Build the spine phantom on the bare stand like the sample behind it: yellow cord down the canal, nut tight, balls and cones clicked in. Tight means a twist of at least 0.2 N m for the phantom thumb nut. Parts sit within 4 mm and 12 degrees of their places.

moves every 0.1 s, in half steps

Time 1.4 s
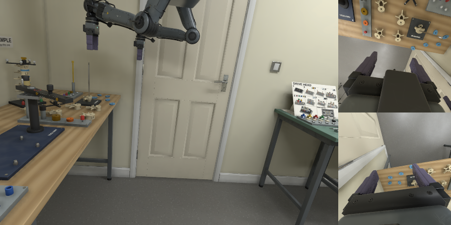C517 R448518620500600500508500400094e536470602 L394507539500600500492500600094e470472496

hold
hold
Le493498493
hold
Le486496490
hold
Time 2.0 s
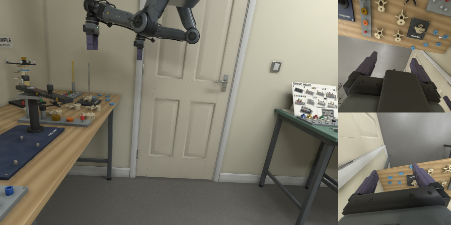C517 R448518620500600500508500400094e536470602 L394507539500600500492500600094e469471494

hold
hold
B500500501
B499502507
B496506519
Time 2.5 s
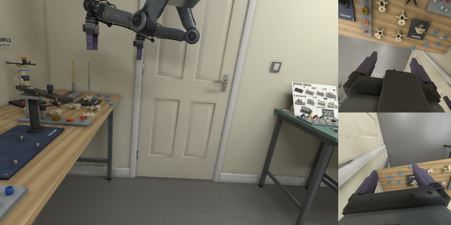C517 R447518618500600500509500400094e536470602 L394507537500600500491500600094e469471493

B493511533
B490516545
B488519556
B486521564
B485522570
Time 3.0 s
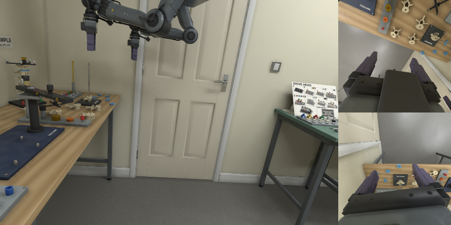C517 R441518595500600500529500404094e531470598 L405507505500600500471500596094e485471479

B484523573
B484524573
B484524571
B485522567
B487519560
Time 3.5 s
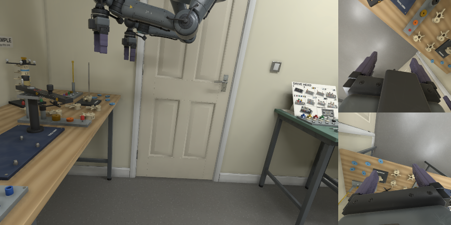C517 R440518564500600500553500415094e526470591 L430507467500600500447500585094e514471463

B490516550
B492512538
B495508526
B498504513
hold
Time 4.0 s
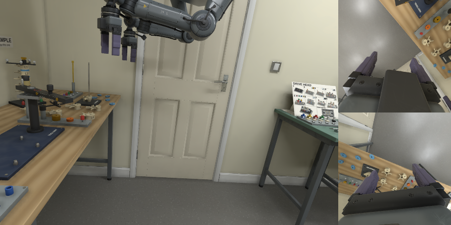C517 R442518551500600500562500422094e524470587 L442507454500600500438500578094e529471459

hold
hold
hold
hold
L502502500
L509512495
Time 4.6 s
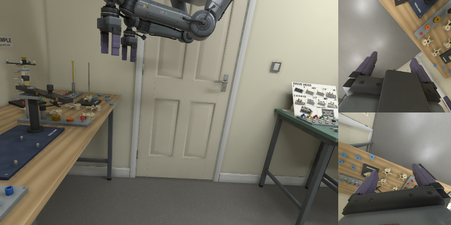C517 R441518552500600500562500422094e524470587 L442508454500600500438500578094e529471459

L520526487502500502500
L535540479504500501500
L550554470506500499500
L567568464504500501500
L583576459502498502500e583526528
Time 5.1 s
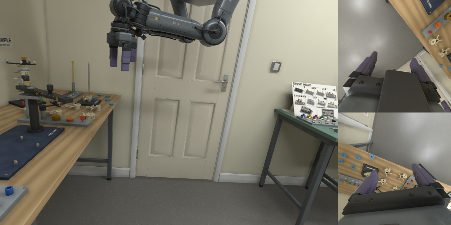C517 R441518552500600500562500422094e524470587 L455522447499600504438496578094e541476462

L602582453e592524533
L616582451
L632580448498500498500
L642574449493500497500
L646564450491502495500
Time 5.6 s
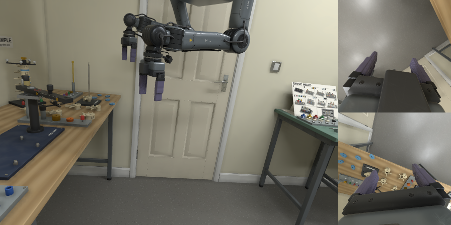C517 R441518552500600500562500422094e524470587 L490543433500600501438499578094e568480471

L643552453491504495500
L633538458491504495500
L622526466489504494500
L603518471491506493500e570480510
L580510478493504495500
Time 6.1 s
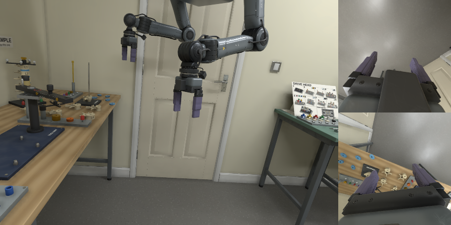C517 R441518552500600500562500422094e524470587 L523552423505600493441509581094e590476478

L554504484495502497500
L525502494498502498500
L508502499
hold
L500500500
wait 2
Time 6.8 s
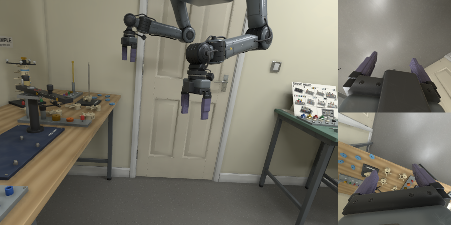C517 R441518552500600500562500422094e524470587 L529552421506599491442511581094e595474479

hold
R500506500 L500506500
R500518500e500518500 L500518500e500518498
R500532500e498536502 L500532500e502536498
R500542500e500544500 L500542500e500544500
R500550500e501542496 L500550500e498542498
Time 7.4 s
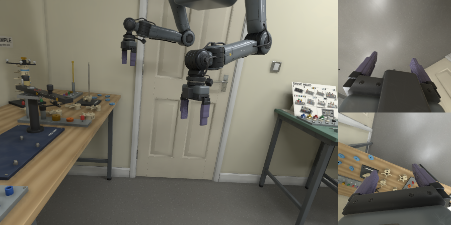C517 R441524552500600500562500422094e524476587 L529559421506599491442511581094e595481479

R500550500e502540498 L500550500e498542498
R500544500e500540500 L500544500e500542500
R500540500e500540500 L498538500e500540500
R500538500e500540500 L498538500e500540500
R500540500e500540500 L500540498e500540500
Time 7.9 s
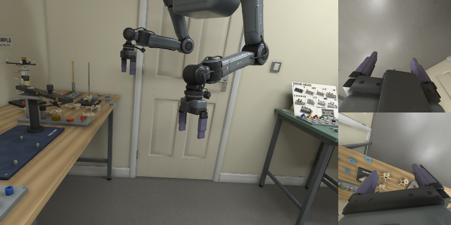C517 R441537552500600500562500422094e524487586 L528571421506599492442511581094e595492478

R500538500e500540500 L500540500e500540500
R500538500e500540500 L500538500e500540502
R500540500e500540500 L500538500e500540502
R500538500e500540502 L500538500e500540500
R500530500e499540504 L500530500e502540502
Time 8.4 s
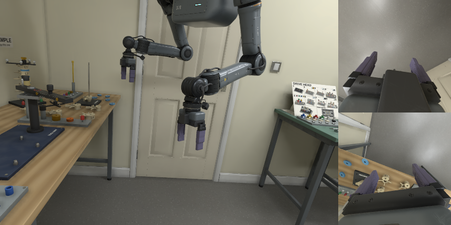C517 R441548552500600500562500422094e524498586 L528582421506599492442511581094e595503479

R500516500e499528504 L500516500e502528502
Le502510502
hold
R500502500
hold
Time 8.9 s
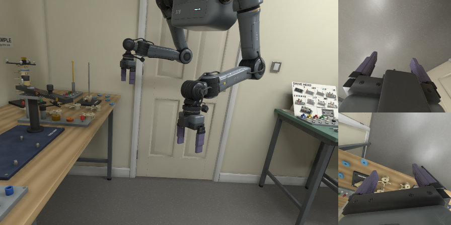C517 R441550552500600500562500422094e524502587 L528584421506599491442511581094e595506479

hold
hold
R497498492500496502500
R489496481499492504500
R483496470497486507500e479508505
R479494457495480509500e469510511
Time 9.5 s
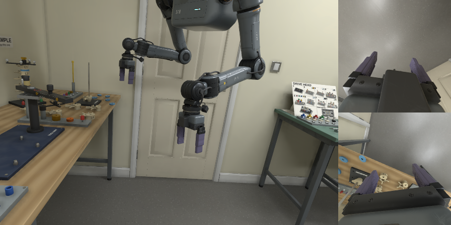C517 R439549548497600499567501426094e522503588 L528584421506599491442511581094e595506479

R476490445496476511500e460512514
R474486435494470513500e452512515
R475486429494464515500e444512516
R479484424496460517500e438510517
R482484422497456519500e430508518
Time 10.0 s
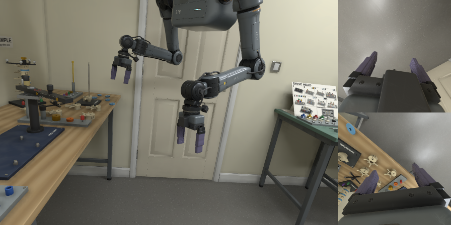C517 R433546530486599492586508449094e507506593 L528584421506599491442511581094e595506479

R489486423499452518500e424504519
R497490428501450520500e420500520
R503494435505448521500e416494522
R507500448507446521500e412488523
R509506462511446523500e412482523
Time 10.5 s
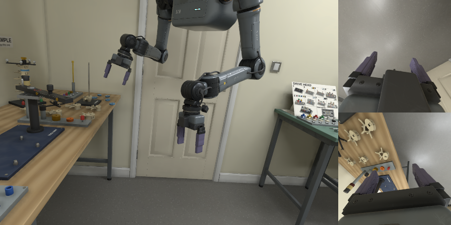C517 R432543512472595485596527495094e482505599 L528584421506599491442511581094e595506479

R511516480515446522500e411474527
R508524501519448521500e413466527
R503528520522450523500e417458528
R498534541526452523500e420450530
R489536560529456520500e426444531
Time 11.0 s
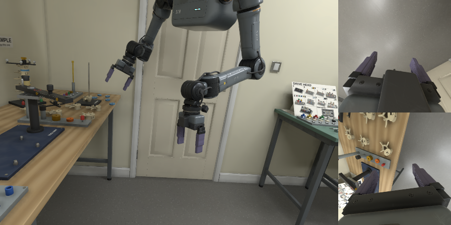C517 R433550514459590487578542546094e457494607 L528584421506599492442511581094e595506479

R479534578531460520500e432438532
R471532593533462519500e440434531
R465526606535466517500
R462518615535472515500
R459510619535476515500
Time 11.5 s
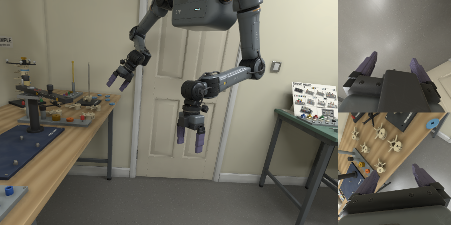C517 R425558540446584499549533581094e441475617 L528584421506599492442511581094e595506479

R455502620533480515500e463428524
R459496617530484514500e469430525
R462490613528486510500e481436521
R467486604527488508500e489444522
R471482593524492509500e495454519
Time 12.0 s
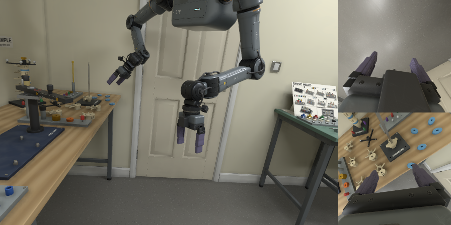C517 R414556572436576512532512594094e435457623 L528584421506599492442511581094e595506479

R477484580519494507500e498464514
R483486563515496506500e498470512
R487488546512498502500e499476508
R491490532508498503500e499482506
R496496517
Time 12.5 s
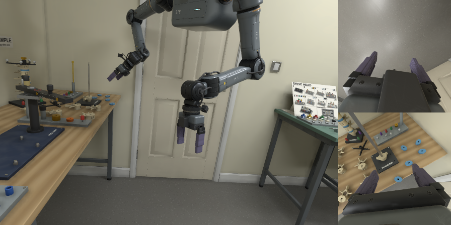C517 R410553588432571519528500596094e434449626 L528584421506599492442511581094e595506479

hold
hold
hold
R500524498502508502469
R498552498503514504500
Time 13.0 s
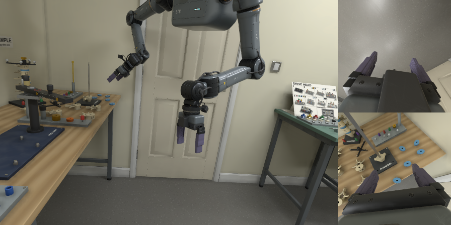C517 R409556589432570522531500595094e434451625 L528584422506599492442511581094e595506479

R497574494503520506500 L502500498
R496586499503524508500
R495588497503524506500
R497580496503522506500
R500564500503516504500
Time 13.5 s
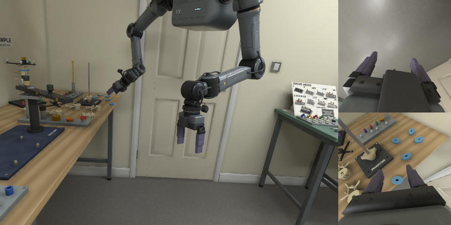C517 R408579588434565538550500587063e438472616 L528584421506599491442511581094e595506479

R502546500
R500524502500502500500
hold
hold
hold
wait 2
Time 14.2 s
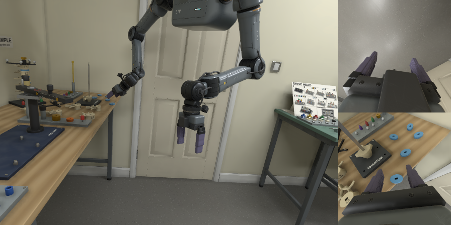C517 R408583588434564540552500586063e441477614 L528584421506599492442511581094e595506479

hold
R500520498
R500538498
R502542498
R500534498
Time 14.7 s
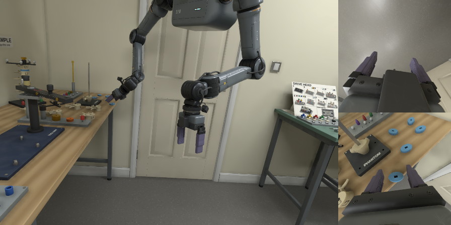C517 R408591588434564540552500586063e443481612 L529584421506599491442511581094e595506479

R500526500
R500520500
R500512500
R500504500
hold
R500500500500500500460
R500500500500500500460
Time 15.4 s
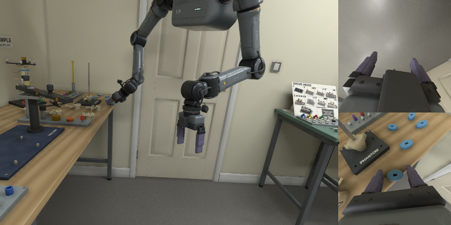C517 R408594588434564539552500586063e446484611 L528584421506599491442511581094e595506479

R500500500500500500460
hold
R500500500500500500460
R500500500500500500460
R500500500500500500490
R500500500500500500490
R500500500500500500490
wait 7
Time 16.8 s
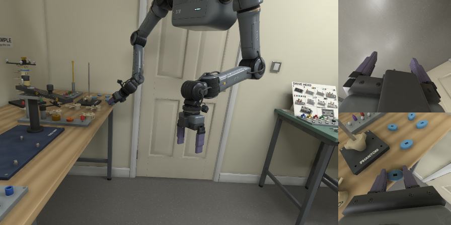C517 R408594588434564539551500586043e446484611 L528584421506599492442511581094e595506479

R494474499500496500500
R487446496500492500500
R471424494500486500500
R462416491500480500500
R458410490500478500500
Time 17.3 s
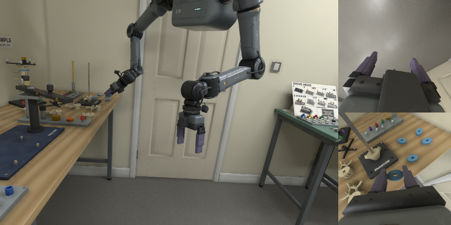C517 R402577586430565531540500591043e438472616 L528584421506599492442511581094e595506479

R456408490500476500500
R456408490500476500500
R456408488500476502500
R456406488500474502500
R456406488500474500500
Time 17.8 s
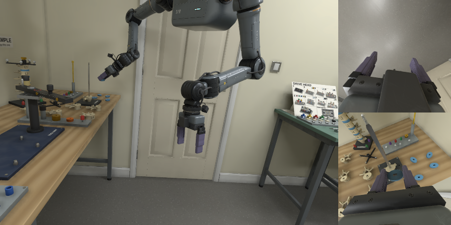C517 R390551583425564514518499598043e433449625 L529584421506599492442511581094e595506479

R456408488500476500500
R458410488500476500500
R462412487500478500500
R464420491500480498500
R471436492498484498500
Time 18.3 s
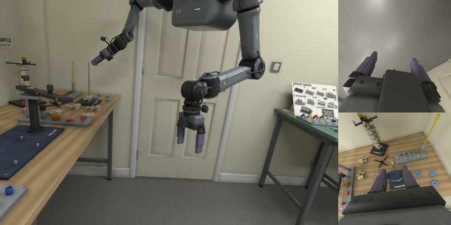C517 R379527580424565499498499600043e437422632 L528584421506599492442511581094e595506479

R479454495498488500500
R492476497500492500500
hold
hold
R498500500
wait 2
